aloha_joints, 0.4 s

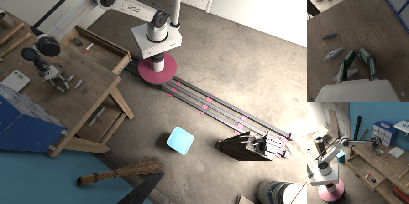R joints 77 51 106 35 92 -92, 354 -785 902, 55 15 -82, 27 -96 0, 20. Torso joints 161. Base. Camera 990 -380 1689, -37 10 -92, 38 92 -5
[1.348, 0.888, 1.844, 0.608, 1.599, -1.610, 0.16, 0.161, 0.000, 0.000, 0.000]

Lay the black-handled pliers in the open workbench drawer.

[1.351, 0.842, 1.719, 0.611, 1.603, -1.617, 0.16, 0.161, 0.000, 0.000, 0.000]
